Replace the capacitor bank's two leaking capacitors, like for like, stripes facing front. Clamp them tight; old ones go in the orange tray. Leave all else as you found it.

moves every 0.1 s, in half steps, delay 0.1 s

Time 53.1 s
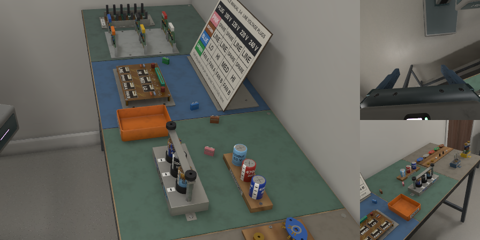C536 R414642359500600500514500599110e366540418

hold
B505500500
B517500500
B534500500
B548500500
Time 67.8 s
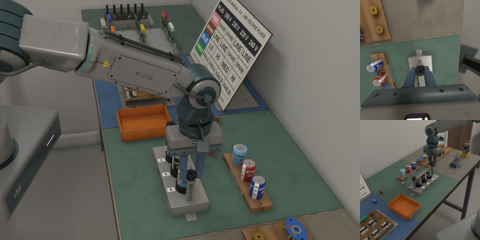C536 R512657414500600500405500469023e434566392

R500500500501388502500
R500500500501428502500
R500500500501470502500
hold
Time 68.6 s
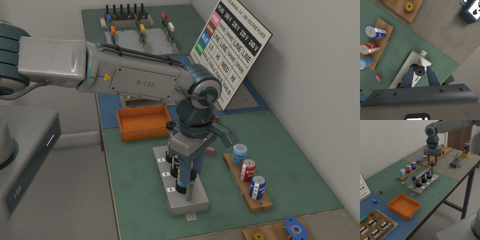C536 R512657414500600500437500422034e434572385

R498500501501596502500
R500500500500616500500
R501498502500618500500
R499498503500618500500e500474537
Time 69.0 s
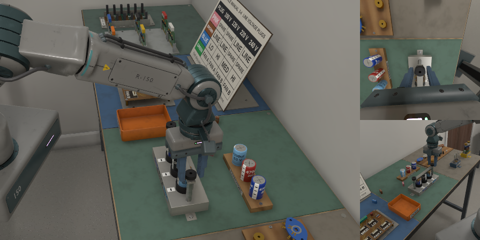C536 R512657414500600500403500477034e434567390

R500500500500618500500
R499500498498618501500
R500500500498618501500
R500500500500620500500
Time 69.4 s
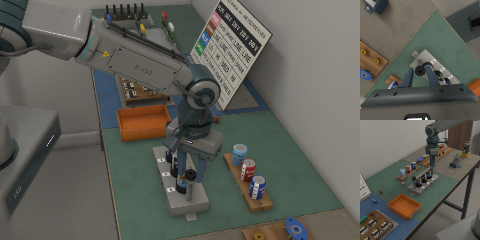C536 R512657414500600500417500556034e434562398

R500500500500618500500e503482533
R500498500500618500500
R500500500501618502500
R500500500500618500500
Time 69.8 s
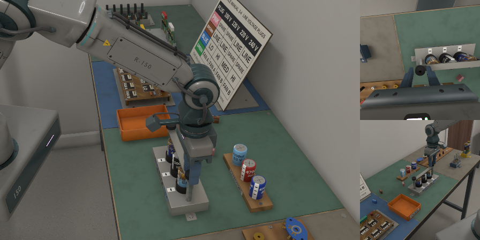C536 R512657414500600500475500597034e435558406

R500500500498618501500
R500500500498618501500e504490532
R500498500500618500500
R500500500500618500500
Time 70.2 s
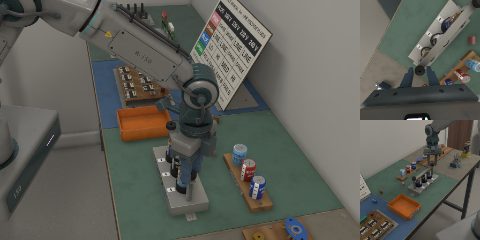C536 R512657414500600500555500584034e436555414

R500500500500620500500
R500500500500618500500
R499498498500618500500
R500500500498618501500e506498527
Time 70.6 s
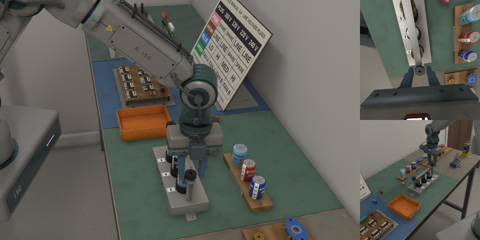C536 R512657414500600500600500506034e437554420

R501500502498618501500
R500500500500618500500
R500498500500618500500
R500500500500618500500
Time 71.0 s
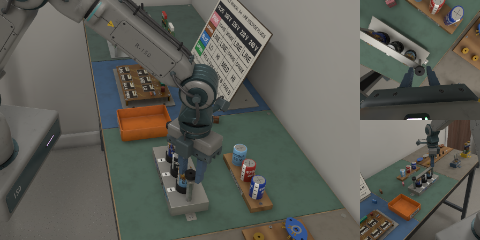C536 R512657414500600500572500430034e438553426

R500500500498612501500
R500500500500574500500
R500500500500530500500
hold
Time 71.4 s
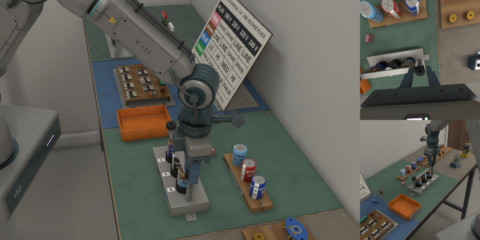C536 R512657414500600501516501401034e439553432

hold
hold
R500498500500486500482
R500498500500470500500
R500500500500436500500e494500478
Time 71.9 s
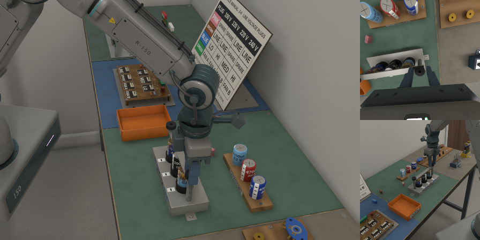C536 R512657414500600500519500402029e439553432

R500500500500404500500
R500500500502384499500
R500500500502382499500
R500500500502382499490
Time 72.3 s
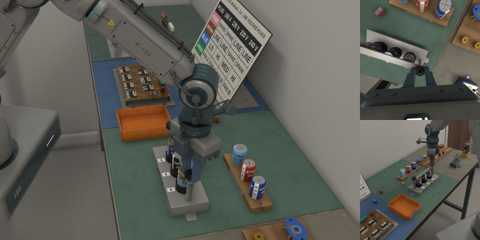C536 R512657414500600500563500422023e438553427

R499500498502382499500
R500500500502382499500e493504463
R502500499502382499500
R502500499502380499500
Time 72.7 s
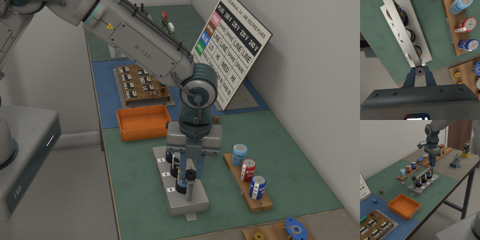C536 R512657414500600500600500504023e437554421

R502500499502380499500
R502500499502382499500
R502500499502382499500e493510460
R502500499502382499500
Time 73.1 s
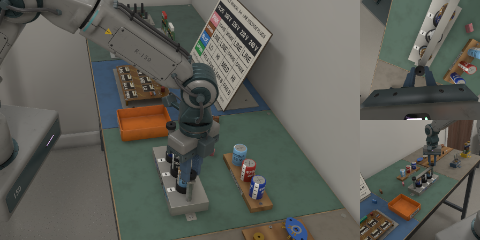C536 R512657414500600499565501576023e436555415

R502500499503382501500
R502500499503382501500
R502500499503382501500
R502500499503382501500e495520455
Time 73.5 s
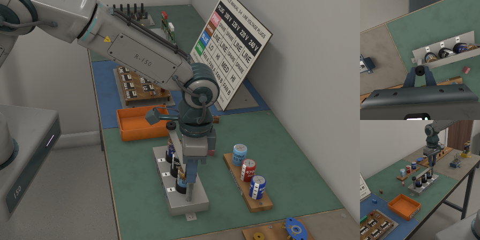C536 R512657414500600499488501599023e435557408

R500500500503382501500
R500500500503380501500
R500500500503380501500
R500500500503382501500e499528454
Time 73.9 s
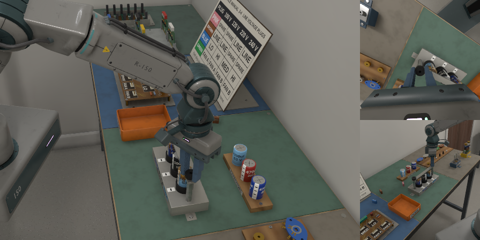C536 R512657414500600499418501558023e434561400

R500500500503382501500
R500500500503382501500
R500500500501382502500
R500500500500382500500e500536459
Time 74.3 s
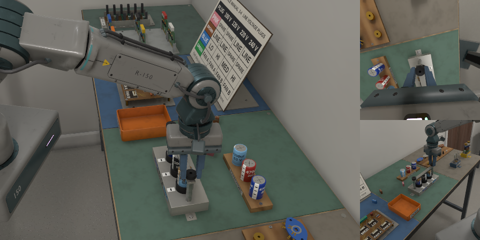C536 R512657414500600500402500479023e434566391

R500500500502388499500
R500500500503428501500
R498500501500470500500
hold
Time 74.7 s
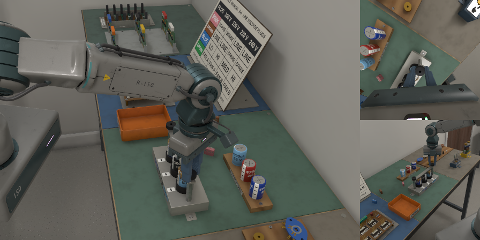C536 R512657414500600500440500420023e434572385

hold
R498500501500512500511
R498500501501530502500
R498500501501566502500
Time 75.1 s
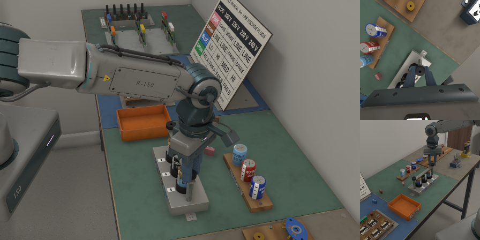C536 R512657414500600500440500420023e434572385

R500500500500598500500
R500500500500614500500e499470535
R500500500498618501500
R502500499498618501500
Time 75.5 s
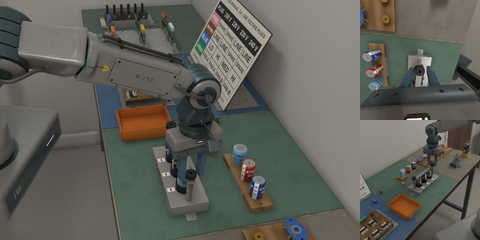C536 R512657414500600500406500467034e434567390

R503498501498618501500e501474538
R500498500500618500500
R500500500500618500500
R498500501500618500500
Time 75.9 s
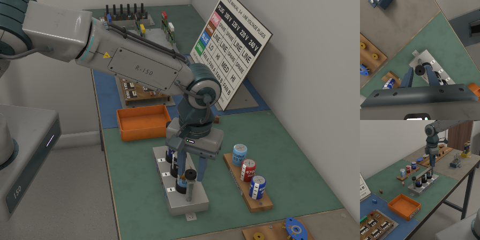C536 R512657414500600500412500547034e435562398

R498500501498618501500e502482536
R499500498498620501500
R502500499500620500500
R500498500500618500500
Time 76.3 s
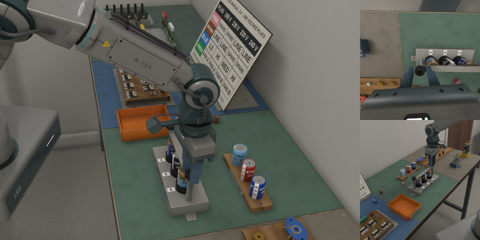C536 R512657414500600500476500597034e435558406

R500498500500618500500
R500500500498618501500e506490531
R500500500498618501500
R500500500500618500500
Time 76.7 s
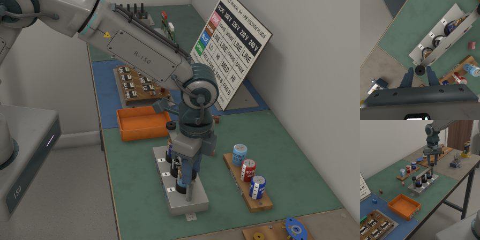C536 R512657414500600500555500583034e436555413

R500500500500618500500
R500500500500618500500
R500500500500618500500
R500500500500618500500e503498526
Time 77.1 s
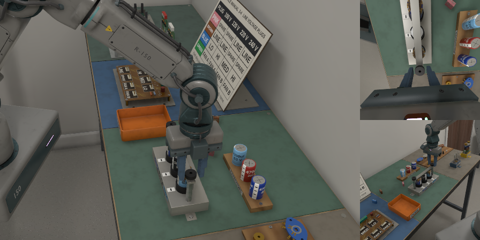C536 R512657414500600500597500526034e437554420

R500500500498618501500
R499500498498618501500
R500498500500618500500
R500500500500618500500
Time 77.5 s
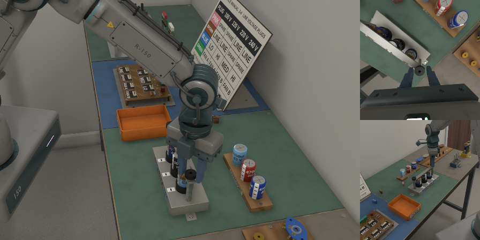C536 R512657414500600500579500438034e438553426

R500500500500612500500
R500500500498572501500
R500500500500530500500
hold
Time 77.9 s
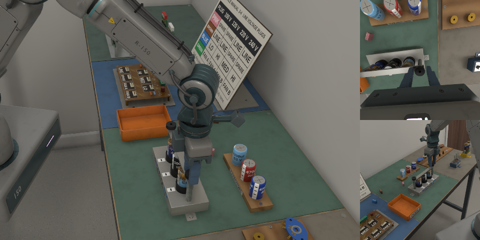C536 R512657414500600500522500402034e439553432

R500500500500500500500
hold
hold
R499500498500486500482
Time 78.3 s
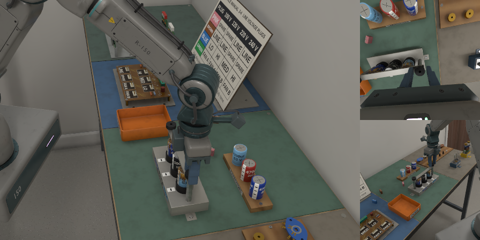C536 R512657414500600500516500401034e439553432

R500500500500470500500e498498485
R500500500500436500500
R500500500500404500500
R500500500500384500500
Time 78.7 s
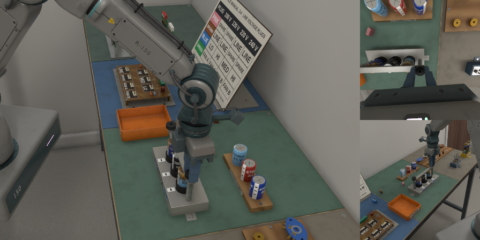C536 R512657414500600500530500405023e439553430

R500500500502382499490
R500500500502382499500
R500500500502382499500e494506465
R502500499502382499500
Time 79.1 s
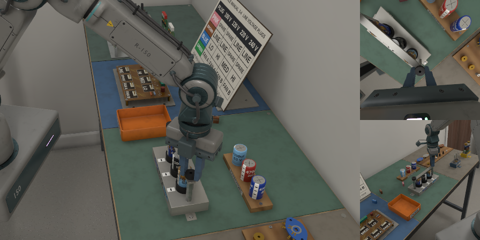C536 R512657414500600500593500463023e438553425

R502500499502382499500
R502500499502382499500
R502500499502380499500
R502500499502380499500e495508459
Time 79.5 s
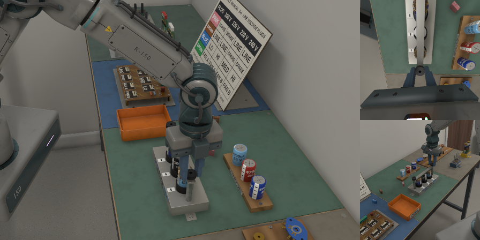C536 R512657414500600500594500534023e437554418

R502500499502382499500
R502500499502382499500
R502500499502382499500
R502500499502382499500
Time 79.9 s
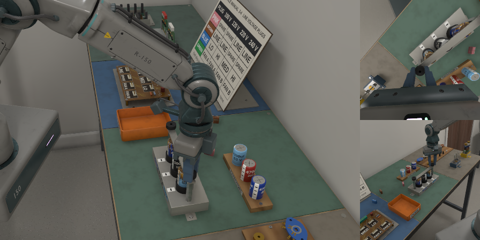C536 R512657414500600500538500592023e436556411

R502500499503382501500e496520456
R502500499503382501500
R500500500503382501500
R500500500502382499500
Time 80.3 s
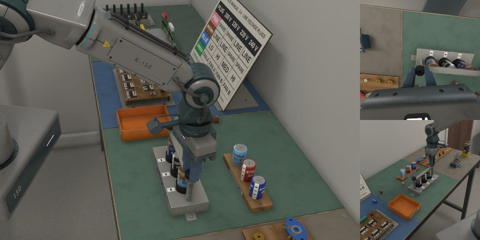C536 R512657414500600500449500586023e435559403

R500500500502380499500e498526455
R500500500503380501500
R500500500503382501500
R500500500500382500500
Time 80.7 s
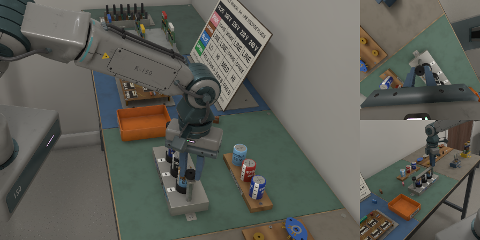C536 R512657414500600500402500520023e434564395

R500500500500382500500e500532459
R500500500502382499500
R500500500502388499500
R500500500500428500500
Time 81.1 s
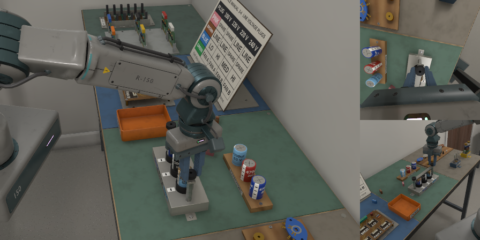C536 R512657414500600500413500450023e434570387

R500500500500470500500
hold
hold
R500500500502512499511
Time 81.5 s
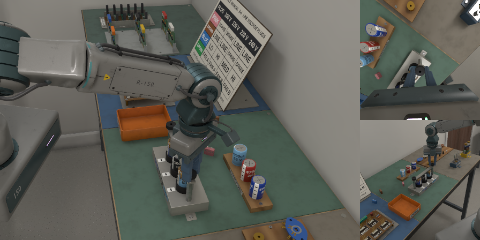C536 R512657414500600500442500418023e434572385

R500500500500530500500
R500500500500562500500e500486516
R501500502500590500500
R500500500500606500500
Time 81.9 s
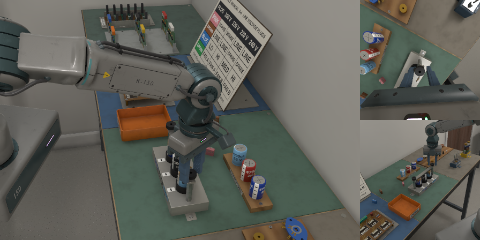C536 R512657414500600500426500433034e434570386

R500498500500608500500
R500500500500610500500e501474534
R500500500500610500500
R498500501499610503500
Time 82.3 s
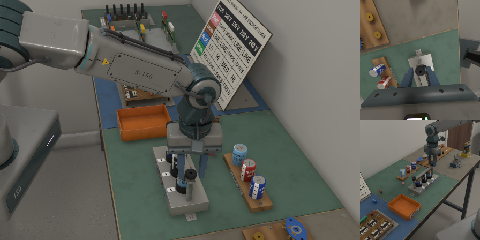C536 R512657414500600500400500501034e434565393

R500498500498610501500
R500500500500610500500e503480533
R500500500500608500500
R500500500500608500500
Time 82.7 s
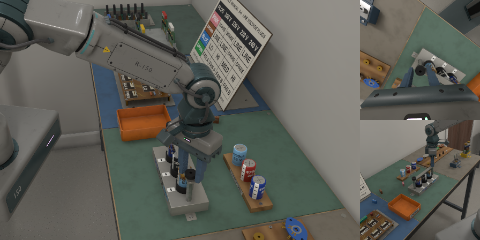C536 R512657414500600500429500570034e435560401

R500500500498610501500
R498500501500610500500
R500498500500610500500e502490529
R500498500500608500500
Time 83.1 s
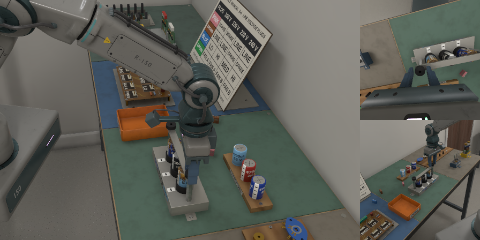C536 R512657414500600500488500599034e435557409

R500500500501608502500
R500500500500610500500
R500500500498610501500
R500500500498610501500
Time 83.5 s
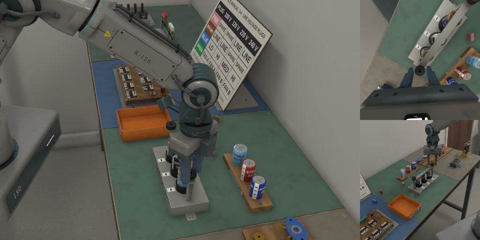C536 R512657414500600500568500574034e436555415

R500500500500610500500e505496525
R500500500500610500500
R499500498500608500500
R500500500500608500500
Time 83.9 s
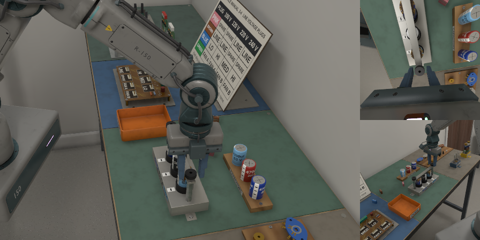C536 R512657414500600500600500506034e437554421

R500500500500602500500
R500498500500568500500
hold
hold
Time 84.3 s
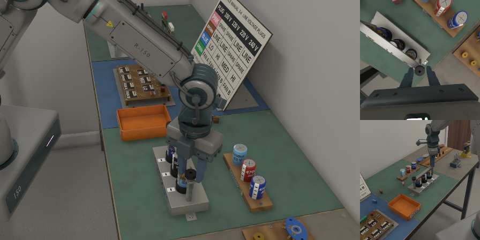C536 R512657414500600501582500443034e438553426

hold
R500500500500488500482
R500500500500470500500
R500500500500438500500e497502479
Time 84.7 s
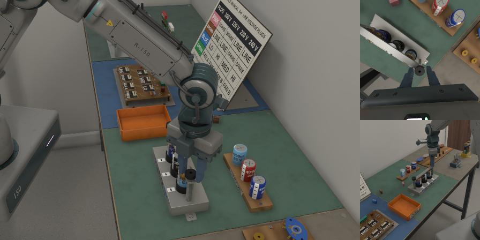C536 R512657414500600500582500442034e438553426

R502500499500410500500
R502500499500394500500
R502500499500390500500
R502500499502390499490
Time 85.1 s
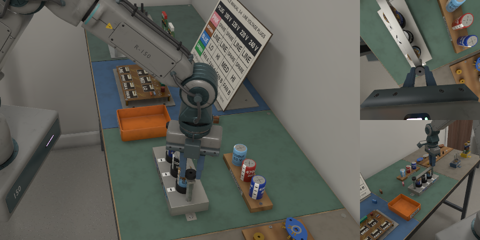C536 R512657414500600500600500496023e437553422

R502500499502390499500e494506465
R502500499502390499500
R502500499502390499500
R502500499502390499500
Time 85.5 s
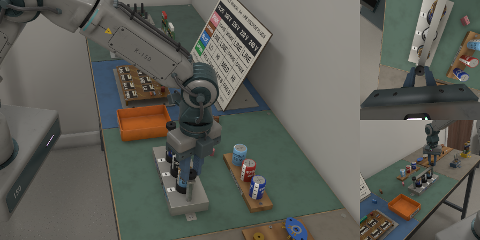C536 R512657414499600500575500566023e436555415

R502500499502390499500
R502500499502390499500e494512462
R502498499502390499500
R502498499502390499500
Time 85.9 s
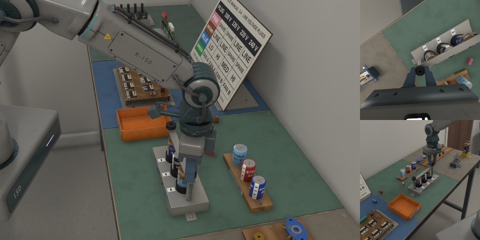C536 R512657414499600499508501600023e436556409

R502498499502390499500
R502498499502390499500e495520459
R502498499502390499500
R502498499503390501500
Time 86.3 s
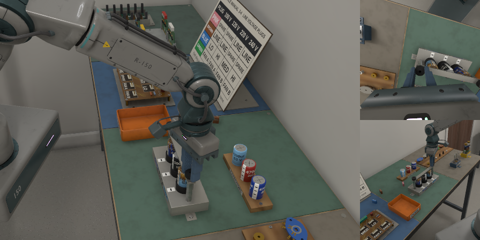C536 R512657414500600499437500578023e435559402

R500498500503390501500
R500498500502390499500
R500498500502390499500e500528459
R500498500500390500500
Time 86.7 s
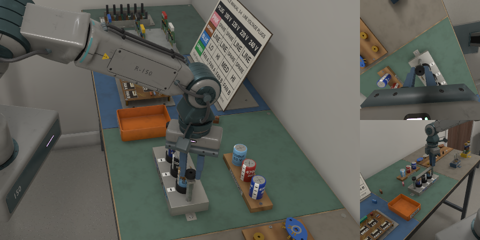C536 R512657414500600500401500512023e434563395

R500500500500390500500
R500500500500390500500
R500500500502396499500e501534465
R500500500500432500500
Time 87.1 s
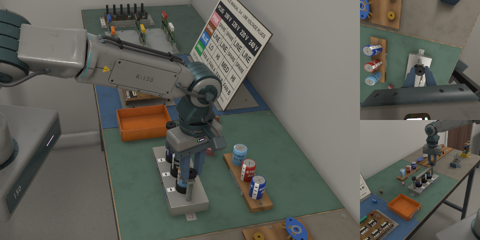C536 R512656414500600500415500447023e434569388

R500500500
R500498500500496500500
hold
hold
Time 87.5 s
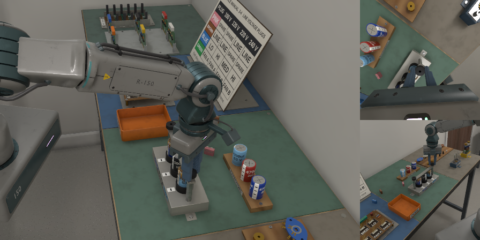C536 R512656414500600500442500418023e434572385

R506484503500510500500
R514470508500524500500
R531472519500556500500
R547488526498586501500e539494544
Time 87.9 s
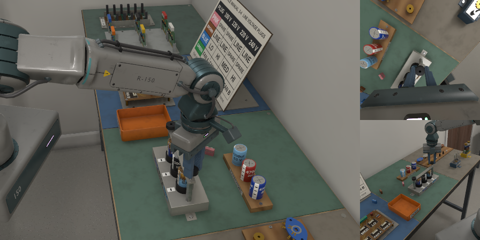C536 R513654414500600500439500421023e434571386

R559498531498604501500e550502552
R558502534500608500500e551506554
R555506531499608498500e546506552
R548512528499608498500
